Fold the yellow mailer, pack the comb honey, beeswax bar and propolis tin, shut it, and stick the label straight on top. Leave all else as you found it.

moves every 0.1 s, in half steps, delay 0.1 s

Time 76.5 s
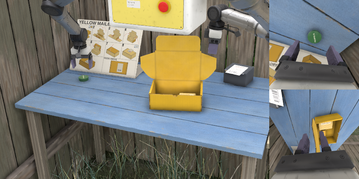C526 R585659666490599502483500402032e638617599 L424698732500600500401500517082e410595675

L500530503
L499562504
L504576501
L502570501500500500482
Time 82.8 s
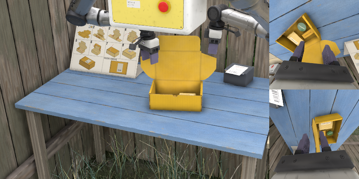C526 R586659666490599502483500402032e638617599 L513663661506600503451501587055e433607685

L485488579501584496500
L491496581501578496500
L494500551501548496500
L499500517500518497500
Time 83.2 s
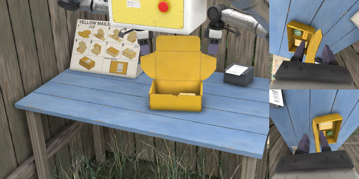C526 R585659666490599502483500402032e638617599 L509659679510599498514500599052e425592690

hold
hold
R500524503497500500493 L500526503499498502473
R501550506494502501482 L502552504494498501462
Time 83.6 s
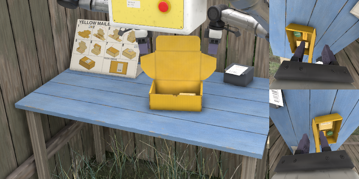C526 R586659666490599502483500402032e638617599 L509659680511599498518500598052e425591690

R502562501494502501500 L502562501
R500558500497500500468 L498556499499500502460
R500538497500500500500 L498536499500500500460
R500512500 L500512500500500500460
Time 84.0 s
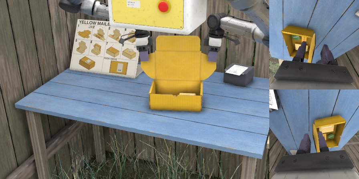C526 R586672666489599498482496402016e634621598 L509672680510599495517503599037e428597688

L502500501500500500467
hold
hold
hold
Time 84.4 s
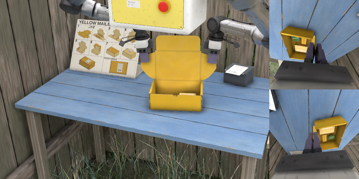C526 R586672666489599499482497402002e635621598 L509672680510599495517503598003e428597688

hold
R500498500500502500500 L500500500500496500500
R499498492501520498500 L499498492500480500500
R496498482501540498500 L499498482502462501500
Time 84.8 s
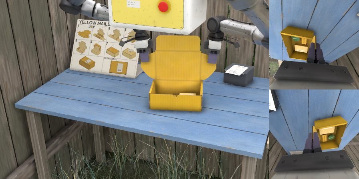C526 R586672666489599499480497402002e634622597 L509672680510599495514503599002e428598688

R489500472501560498500 L502500471502440501500
R484500468501576498500 L507502465502424501500
R476500469501586498500 L512500461502414501500e511536483
R471500473501590498500 L519500462502410501500e518542483
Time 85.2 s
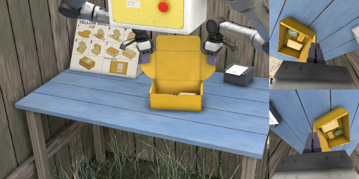C526 R584672661491599505443499418002e633626591 L509672675510599501475501597002e427602685

R465500476503592500500 L524502465503408500500e526552479
R461502478506592499500 L530504467506408499500
R462504481507588500500 L533506470508412496500
R462506484513582502500 L532508471512418494500
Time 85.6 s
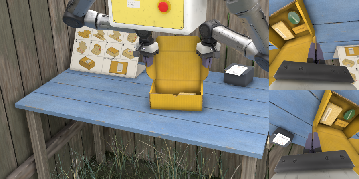C526 R577672656497599512404501473002e624635583 L514672667507599510419500559002e432613680

R466510485520566503500 L527510475519434492500
R475514481526546502500 L517516475524454491500
R484520478533524500500 L508522473532476491500e517536465
R492526474539508495500 L499526472539492492500e511530466
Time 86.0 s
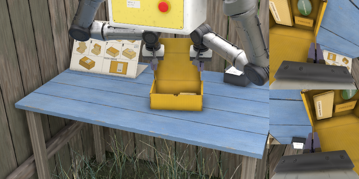C526 R570674652505597525403499523002e613643574 L519674662504597526401501512002e438625672

R495530471543500493500 L497532470545500494500e509532462
R495536471547500491500 L496538469549500492500e513536457
R495540474549500492500 L496542472549500492500
R495540476547500491500 L495544476548500493500
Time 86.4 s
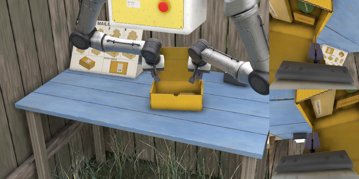C526 R569681647511583555403496526002e613644556 L518681656509583556401504509002e440632663

R498534483542500491500 L498538483542500494500
R497528488532498494512 L497532488534502495500
R499516494517498498500e493500482 L499520494518500499500
R498504499504500498500 L501508498506500499500
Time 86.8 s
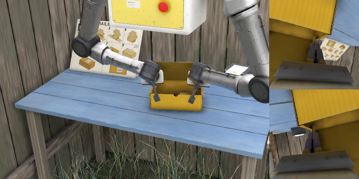C526 R568688642515561578403493523002e609644542 L517688652513561578401507511002e443638655

hold
hold
hold
R501496496
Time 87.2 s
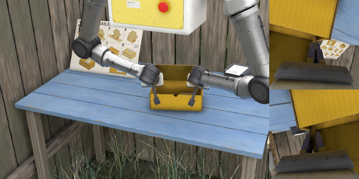C526 R568689642515559580403494523014e609644542 L518689651513558580401507511002e444639654

R495468466
R495442434500500500523
R520438425e542462441
R550446440498498499540e566450452
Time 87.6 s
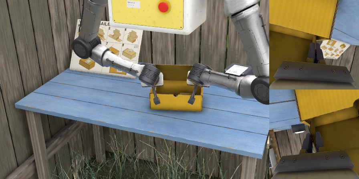C526 R567683635515559579403494523014e611642536 L518689651513559580401507511002e444639654

R568458466490484493540e592442482
R565468487482466487540
R542468504474450478532
R512468511468440473500
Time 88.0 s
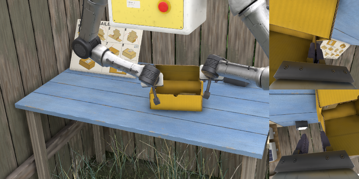C526 R579673626508564577401500511042e629630531 L518689651513558580401507511002e444639654

R492468514465436473500
R489466512465436473500
R487466510465436473500e544468604
R487466510463436472500
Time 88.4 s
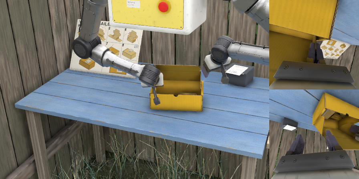C526 R579665629490583555411517458065e647619553 L518689651513558580401507512002e444639654

R481466508463436472500
R466470505464436475500
R438478498468442476500
R412486491473450479500
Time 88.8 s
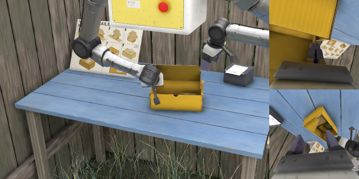C526 R573658630488596525444514418065e646618578 L518689651513558580401507512002e444639654

R394492485476458482500
R392500483479464484500
R401514482482468487500
R416528484486474489500
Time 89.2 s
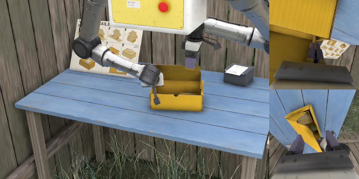C526 R554657627495600508470506405065e632624596 L518689651513558580401506512002e444639654

R452528491490484493500
R484520498
R500510500
hold
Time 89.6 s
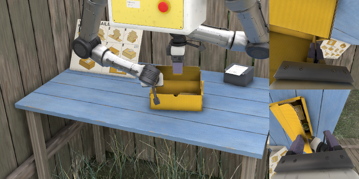C526 R542662625500600500483500401066e620629604 L518689651513558580401507512002e444639654

R500502500
hold
L500502500499500502512
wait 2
L500500500498500499500
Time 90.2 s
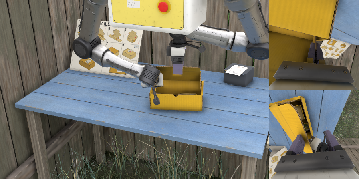C526 R542663625500600500483500402065e620629604 L517689651513558580401506512010e444639654

hold
hold
L500494493
L495464461e488506473
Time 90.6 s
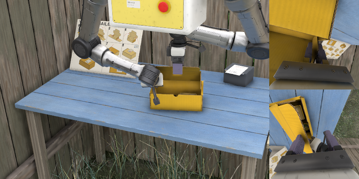C526 R542663625500600500483500402065e620629604 L517689651513558580401507512014e444639654

L483434429500500500495e462512434
L446436439e421496422
L415452473498504503493e391468445
L421474528492524514500e398438513
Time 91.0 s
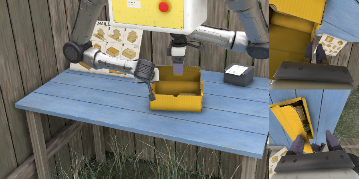C526 R543662625500600500483500402066e620628604 L510678640514559579401507512014e435640643

L452494567485546526496
L489506587479560534500
R501504498 L512512587474566538495
R499520484 L520512586473568539500e499424604
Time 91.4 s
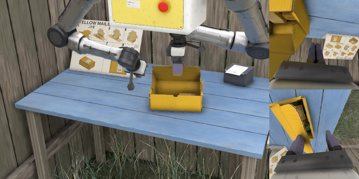C526 R542663625500600500483500402066e620629604 L503677656527575560415489552000e418621660

R496540469500502500500 L524512584474568538500e512428600
R493562460 L536512578473568539500
R494578455 L556512565473568539500
R496588462e498518463 L586512545475562536500
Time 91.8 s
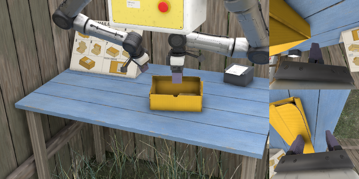C526 R541673619500600500482500402066e620632599 L509679672527590534451482585000e422610675

R497594470e496516469 L611512526477556533500
R499592482 L621510516479554531500
R500584490 L618514514480552530500
R502564501 L604532511482548527500
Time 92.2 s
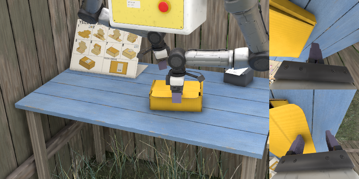C526 R540694613500600500482500402065e618636591 L536683678510599508499492600000e456610692

R502542507 L586558505486540522500
R503528510 L546590495490522513500
R502520507 L513604490e546542469
R495510474 L493574490
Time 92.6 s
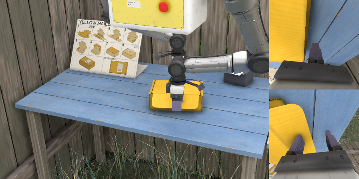C526 R540700615500600501482501402065e617637590 L548697678500600499518501598000e474614691

R490498437 L496526495
R488474430 L497502498500500500500
R492448448
R497426475
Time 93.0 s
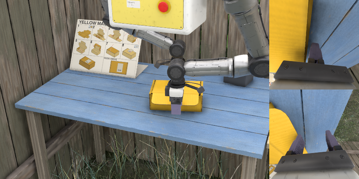C526 R538695603500600500482500402065e617639585 L547703677500600499518501598000e476618688

R500422490e508492513 L500500500
R500450497
hold
hold
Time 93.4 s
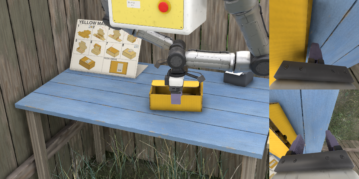C526 R538685601500600500482500402065e618638586 L547703677500600500518500598000e476618688

hold
R501482506489500502500 L498500496
R503468512480500503500 L496500492
R505472524480500503500 L496500489
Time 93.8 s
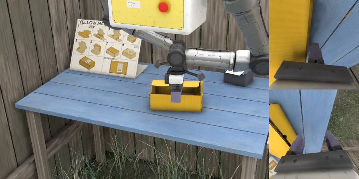C526 R538682602499600495482495402065e619638587 L547703676500600499518501598000e476618688

R504486531486500502500 L496498489
R504498531493500502500
R505508529
R505524529506500499500
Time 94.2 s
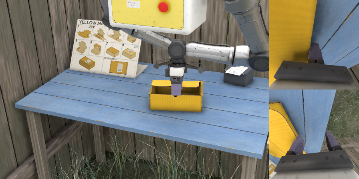C526 R539680608497599486482486403064e619636592 L546703675500600500518500598000e475618688

R506536535512500497500 L500500497500500500500
R506542535515500496500
R506542535515502496500
R508538536514502498500
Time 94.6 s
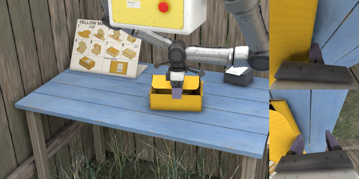C526 R540688615499600495482495402065e618636592 L546703675500600500518500598000e475618688

R508534539511500498500
R509526544
R508516546 L499504494
R504508531503502500500 L501514496
